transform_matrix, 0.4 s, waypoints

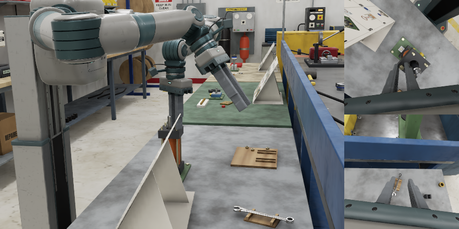R 654 -342 333, 57 -10 -82, -18 -98 0, 38. L 422 -56 193, 0 0 -100, -74 68 0, 18. Base. Camera 676 -1420 561, -19 95 -23, 98 19 -3
right matrix: 0.805 -0.177 0.567 0.654 -0.143 -0.984 -0.103 -0.342 0.576 0.002 -0.818 0.333; gripper: 0.038
left matrix: -0.677 -0.736 -0.002 0.422 -0.736 0.677 0.003 -0.056 -0.001 0.004 -1.000 0.193; gripper: 0.018
base: 0.000 0.000 0.000

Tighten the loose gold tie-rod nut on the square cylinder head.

right matrix: 0.805 -0.176 0.566 0.654 -0.143 -0.984 -0.103 -0.342 0.576 0.002 -0.818 0.332
left matrix: 0.204 -0.979 -0.001 0.421 -0.979 -0.204 0.002 -0.056 -0.003 0.001 -1.000 0.193
